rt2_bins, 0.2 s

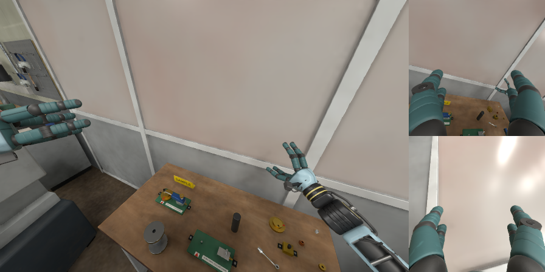R 543 -329 391, 96 24 14, -9 -20 98, 112, tips 19 -66 131, 19 66 131, -19 66 131, -19 -66 131. L 428 257 620, 74 -67 -7, -59 -70 40, 112, tips 19 66 131, 19 -66 131, -19 -66 131, -19 66 131. Base. Camera 143 -5 737, 86 -5 -50, -6 -100 0

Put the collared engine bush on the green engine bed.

0 108 105 71 206 192 100 0 128 128 128 128 128 128 128 128 128 128 128 128 128 128 128 128 128 128 0 128 128 128 128 128 128 128 128 128 128 128 128 128 128 128
